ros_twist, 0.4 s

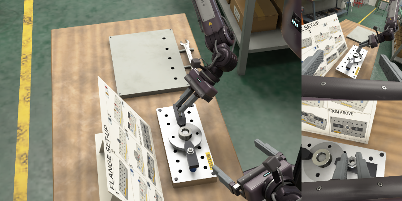R 440 -150 89, 76 7 -65, 9 -100 0, 16. L 492 272 340, 11 -95 -28, -98 -15 13, 110. Base. Camera 901 826 1208, -24 -66 -71, -93 38 -4

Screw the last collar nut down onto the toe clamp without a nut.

right_twist: {linear: {x: -0.001, y: 0.001, z: -0.008}, angular: {x: 0.00, y: 0.00, z: 0.00}}
right_gripper: {position: 0.000}
left_twist: {linear: {x: -0.001, y: -0.001, z: 0.001}, angular: {x: 0.00, y: 0.00, z: 0.00}}
left_gripper: {position: 0.110}
cmd_vel: {linear: {x: 0.000, y: 0.000}, angular: {z: 0.000}}
